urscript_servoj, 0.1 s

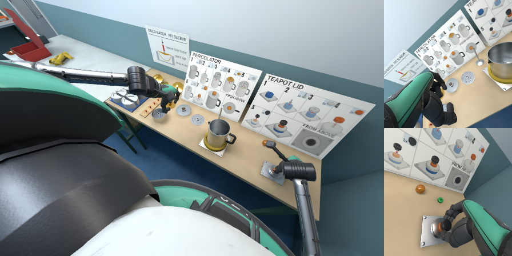R joints -5 15 -19 112 -17 -78 54, 416 -201 864, 1 2 -100, 86 -51 0, 23, tips 14 27 124, 24 65 125, 6 65 125, -10 41 57, -22 41 51. L joints 50 98 -72 134 43 -45 58, 372 328 1013, 2 0 -100, -100 0 -2, 20, tips 16 -22 107, 17 -71 107, 6 -44 74, -10 -40 66, -22 -39 60. Torso joints 385. Base. Head 31 54. Camera 68 39 1433, 49 30 -82, 51 -86 -1
servoj([-0.0872, 0.2570, -0.3241, 1.9532, -0.2903, -1.3597, 0.9460]) # right
rq_move(193) # right
set_thumb([0.014, 0.027, 0.124]) # right
set_index([0.024, 0.065, 0.125]) # right
set_middle([0.006, 0.065, 0.125]) # right
set_ring([-0.010, 0.041, 0.057]) # right
set_little([-0.022, 0.041, 0.051]) # right
servoj([0.8765, 1.7089, -1.2645, 2.3453, 0.7563, -0.7775, 1.0202]) # left
rq_move(201) # left
set_thumb([0.016, -0.022, 0.107]) # left
set_index([0.017, -0.071, 0.107]) # left
set_middle([0.006, -0.044, 0.074]) # left
set_ring([-0.010, -0.040, 0.066]) # left
set_little([-0.022, -0.039, 0.060]) # left
set_torso([0.385])
set_base([0.000, 0.000, 0.0000])
set_head([0.5380, 0.9468])

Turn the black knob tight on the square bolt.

servoj([-0.0232, 0.2258, -0.3906, 1.8930, -0.4004, -1.5126, 1.1673]) # right
rq_move(232) # right
set_thumb([0.014, 0.029, 0.124]) # right
set_index([0.024, 0.064, 0.125]) # right
set_middle([0.006, 0.064, 0.125]) # right
set_little([-0.022, 0.042, 0.051]) # right
servoj([0.8757, 1.7090, -1.2657, 2.3467, 0.7534, -0.7770, 1.0229]) # left
rq_move(200) # left
set_index([0.016, -0.071, 0.107]) # left
set_middle([0.006, -0.044, 0.075]) # left
set_little([-0.021, -0.039, 0.059]) # left
set_base([0.000, 0.000, 0.0001])
